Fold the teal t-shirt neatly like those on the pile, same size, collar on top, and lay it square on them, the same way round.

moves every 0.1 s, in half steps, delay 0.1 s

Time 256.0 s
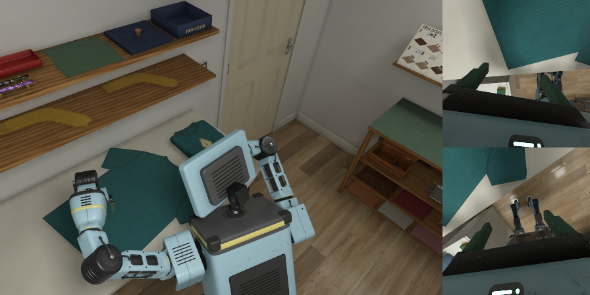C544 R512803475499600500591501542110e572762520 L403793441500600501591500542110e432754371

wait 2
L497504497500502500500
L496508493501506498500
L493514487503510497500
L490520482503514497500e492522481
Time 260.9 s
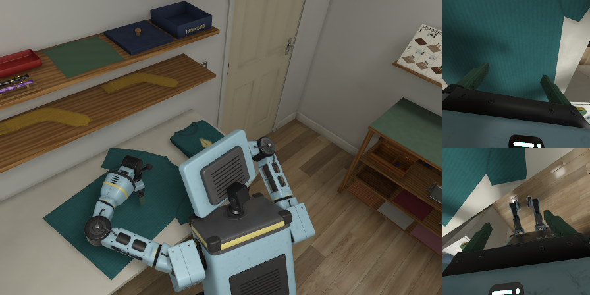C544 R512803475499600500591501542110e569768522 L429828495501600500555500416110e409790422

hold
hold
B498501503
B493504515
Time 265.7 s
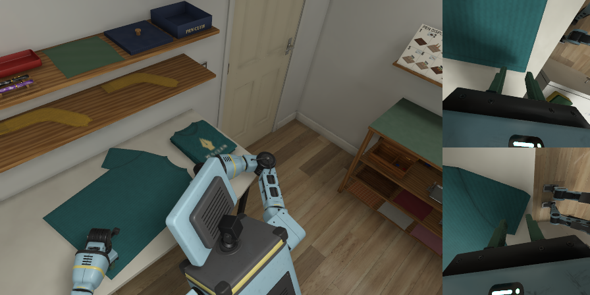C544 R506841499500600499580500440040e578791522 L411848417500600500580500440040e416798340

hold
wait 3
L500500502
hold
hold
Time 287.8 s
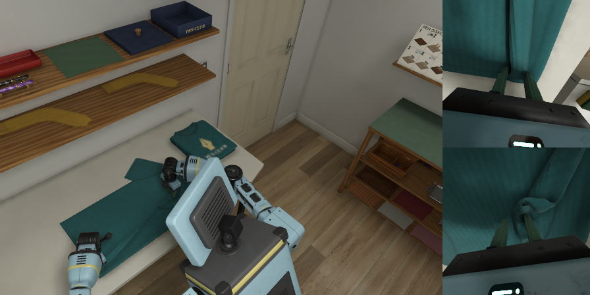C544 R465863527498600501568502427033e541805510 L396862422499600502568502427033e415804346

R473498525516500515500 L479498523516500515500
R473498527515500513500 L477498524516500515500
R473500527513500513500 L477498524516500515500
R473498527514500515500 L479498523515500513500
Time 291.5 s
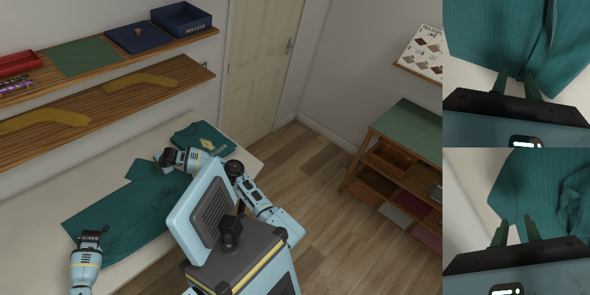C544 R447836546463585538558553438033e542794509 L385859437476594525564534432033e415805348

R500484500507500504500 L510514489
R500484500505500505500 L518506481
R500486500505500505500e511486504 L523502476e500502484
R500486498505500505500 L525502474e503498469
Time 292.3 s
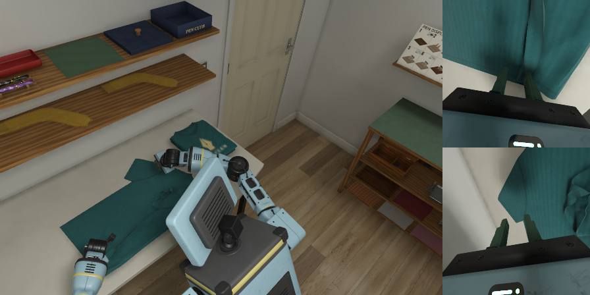C544 R447829546457578546553563443033e546790512 L394860427476594525564535431033e416805337

R500484498505500505500 L513494487
R500482500508500506500 L506482492
R500482500508500506500 L503470497
R500482500505500505500 L500464500
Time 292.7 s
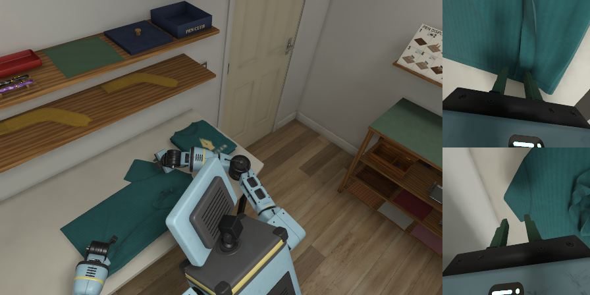C544 R447825546453573550550568447033e548789513 L396857425476594525564534431033e417804334

R500484498505500505500 L499466502
R500486500505500505500 L497468505
R500486500505502505500 L495468505
R500484500505502505500 L493468506
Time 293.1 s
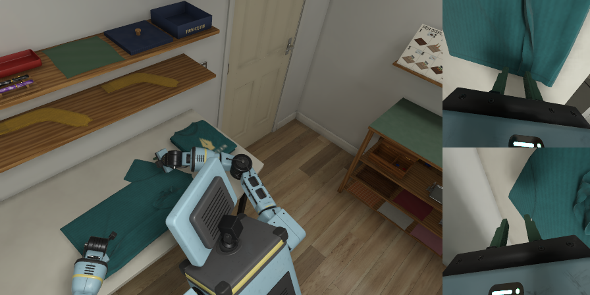C544 R446822546451569553547572449033e550788513 L395850426476594525564534431033e417802335

R500484500505500505500 L492470508
R500486500506500507500 L492470510
R500488500506500507500 L490472511e498482511
R500492500505500503500 L494482508
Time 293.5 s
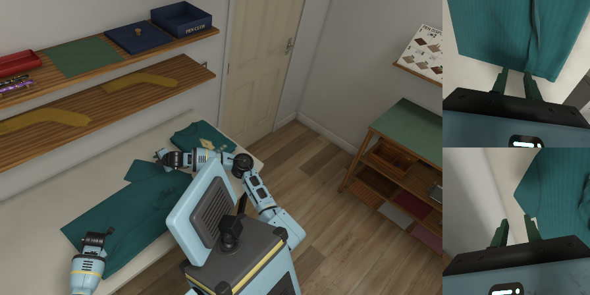C544 R446819546448565556544576452033e551787514 L393843427476594525564534431033e416799338

hold
hold
hold
R520516506490502492500 L505502513497500497500
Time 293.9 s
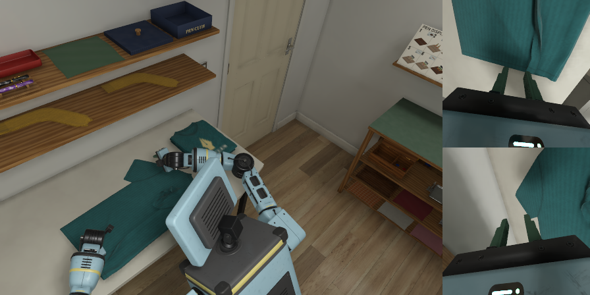C544 R446818546448564557544577453033e551787514 L393842428476594525564534431033e416798338

R540532511480502484500 L511504528492502494500
R547538516477504483500 L514504536490504492500
R546538514477504483500 L514504536490504494500
R546534512477504481500 L512504534492502494500
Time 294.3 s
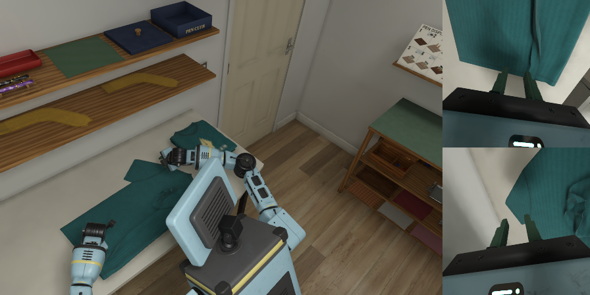C544 R456826548458578546551563441033e555788516 L396843435482596519564526428033e416797348

R546534512477504481500 L512504534492502492500
R546536512477504481500 L512504534492504492500
R546536514477504481500 L514504534492504494500
R546534512477504483500 L514504534492502494500
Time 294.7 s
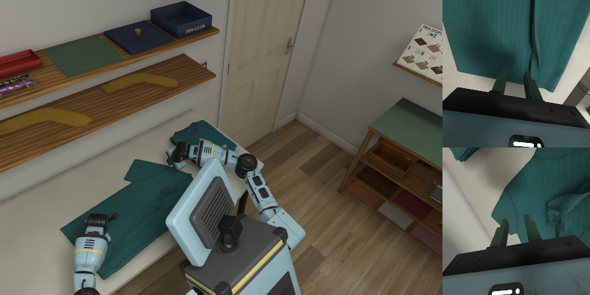C544 R466833551471590533557543430033e556791517 L399844442488598514564518425033e416797358

R546532512479504482500 L512504534490502494500
R548532511479504480500 L512506534490504494500
R546534512477504481500 L512506534492504492500
R546534512477504483500 L512504534492502492500
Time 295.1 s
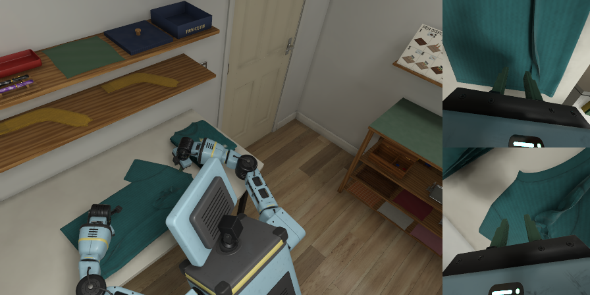C544 R476841553485597517559523423033e556794517 L402845450494600507563509423033e418797370

R546532512479504482500 L512502532490502494500e516492550
R546532514479504480500 L514502534492504494500
R542530511479504482500 L512502532492504494500
R526522506487502489500 L506506519
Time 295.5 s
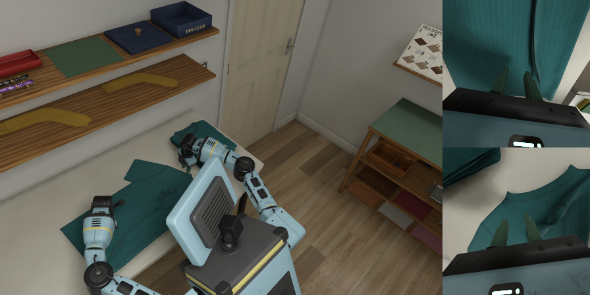C544 R486848556498600501558502419033e553797516 L404846457500600501561501421033e421797381

R509504502
hold
hold
B501500500
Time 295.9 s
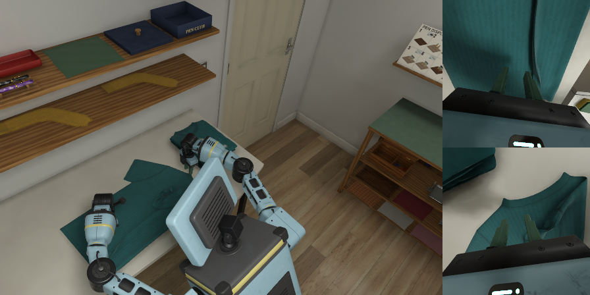C544 R487848556500600500558500419033e553797516 L405846457500600500561500421033e422797382

L500500502 B507500503
B519501508
B533503513
B545504518
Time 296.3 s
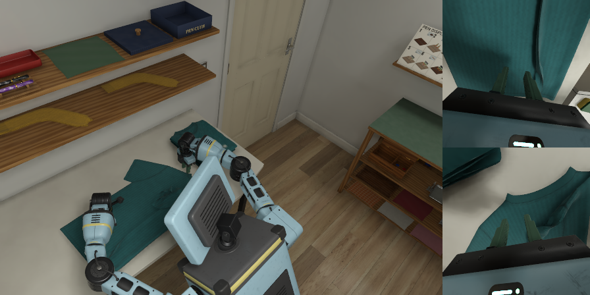C544 R479848559500600500560500420033e544797521 L398845459499600501563501422033e416797384

B553505522
B559505524
B561506525
B560506525
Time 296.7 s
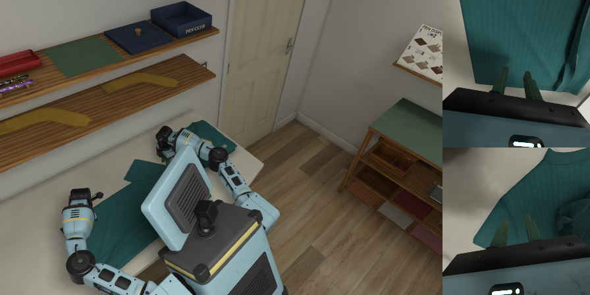C544 R446848569500600500565500424033e515797535 L373846463500600500568501427033e397797390

B556505524
B549504521
B538503516
L503496497500500500500 B526502511
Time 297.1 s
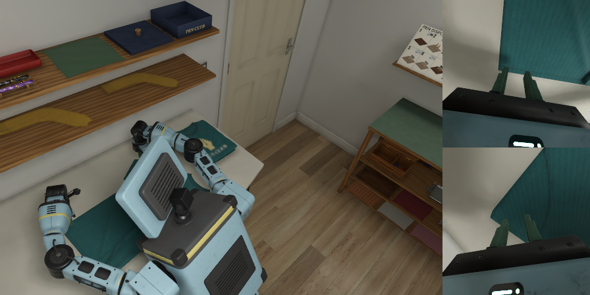C544 R417849576500600500570500429033e488797546 L350846466500600500573500431033e380797394

B513501506
hold
hold
hold
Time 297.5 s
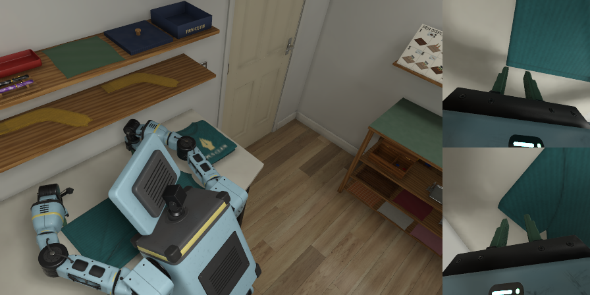C544 R413848576500600500571500429033e484797548 L348846465500600500573500432033e377797394

hold
hold
hold
hold
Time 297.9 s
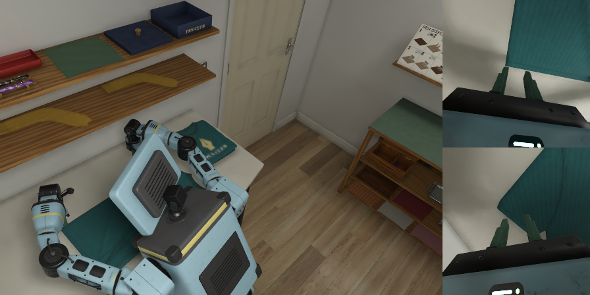C544 R413848576500600500571500429033e484797548 L348846465500600500573500432033e377797394

R499520504 L500522502
R496542511 L499544502
R497552513 L499556504
R497548513 L497552505
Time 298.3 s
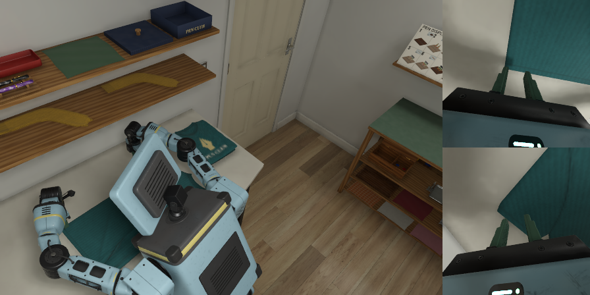C544 R413855578500600500571500429033e483801547 L347853466500600500573500432033e377801394

R497548513 L499550504
R497544513 L499546504
R498528509 L500530502
hold
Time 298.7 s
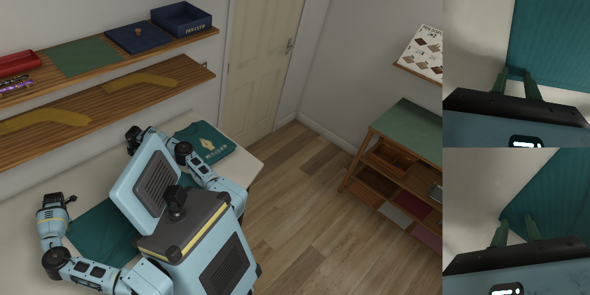C544 R412864580500600500571500429033e480806546 L347863467500600500573500432033e377806395

hold
hold
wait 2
R500502500 L500502500
R500504500 L500504500
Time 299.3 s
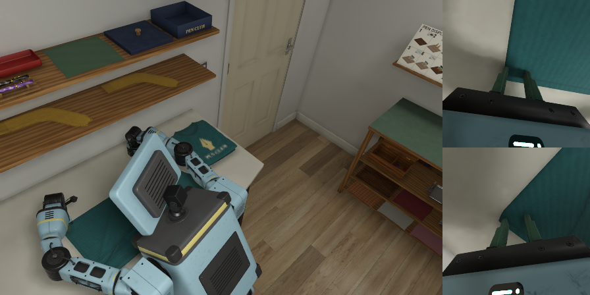C544 R412864580500600500571500429033e480806546 L347863466500600500573500432033e377806395

R500506500 L500506500
R500508500 L500508500
R500508500 L500508500
R500506500500500500497 L500508500
